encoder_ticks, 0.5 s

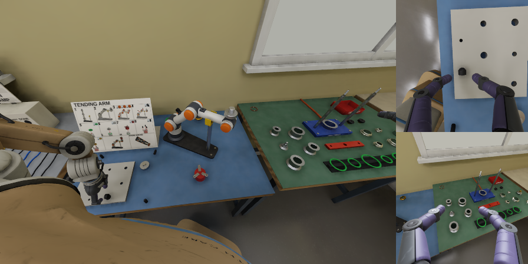R joints 138 65 -124 120 -46 -19 -140, 529 -340 448, 85 15 -51, 17 -99 0, 66, tips 0 -42 146, 0 41 147. L joints 67 86 -116 128 -65 -36 -20, 102 493 64, -13 23 -97, 86 50 0, 39, tips 0 28 146, 0 -28 147. Torso joints 547. Base. Head 24 47. Camera 89 33 664, 62 28 -73, 41 -91 0
3620,2786,643,3410,1530,1836,459,66,0,-42,146,0,41,147,2816,3027,725,3510,1313,1638,1826,39,0,28,146,0,-28,147,547,0,0,2048,2321,2582

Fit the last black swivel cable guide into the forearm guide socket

3621,2786,643,3411,1530,1835,459,66,0,-42,146,0,41,147,2768,2996,702,3449,1406,1626,1771,33,0,26,146,0,-26,147,547,0,0,2048,2321,2582
